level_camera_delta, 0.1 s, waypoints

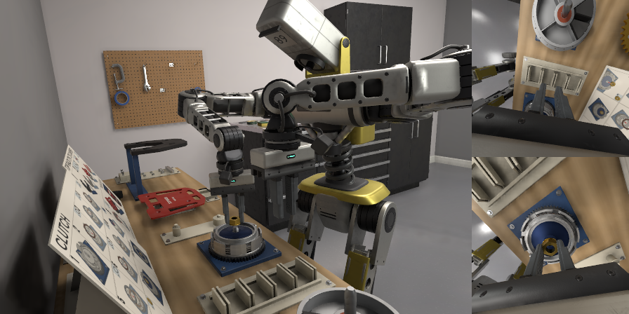R -26 324 736, 0 100 -1, -99 0 -11, 26. L 77 225 536, 0 100 0, -89 0 -46, 18. Base. Camera 416, -1 22 98, 100 7 0

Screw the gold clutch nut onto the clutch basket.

R501503501500499500474 L501500501500501500500 B500500500
